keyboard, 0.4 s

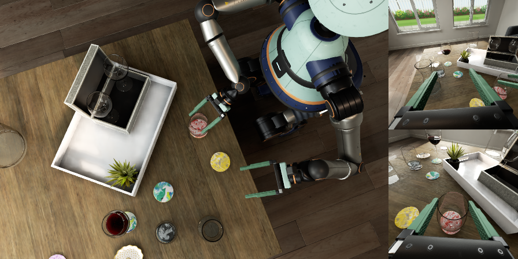R 27 1291 342, -68 56 -48, -57 1 82, 75. L 183 1121 92, -94 31 -15, -16 -2 99, 80. Camera 1422, 1 97 23, 100 -1 0

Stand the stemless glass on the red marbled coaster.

R> f5 x17
